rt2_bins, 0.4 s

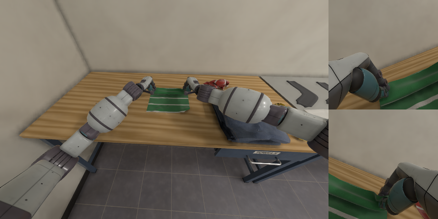R 926 -89 856, 48 27 -83, 86 2 51, 0, tips 19 48 153, 30 63 155, 6 60 154. L 918 149 852, 49 -24 -83, -86 -2 -50, 0, tips 22 -50 154, 32 -60 154, 6 -60 155. Base. Head 5 45. Camera 236 7 1326, 70 6 -71, 9 -100 0

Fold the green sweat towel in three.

0 142 128 140 128 123 128 255 128 128 128 128 128 128 128 128 128 142 128 139 128 124 128 254 128 128 128 128 128 128 128 128 128 128 128 128 128 128
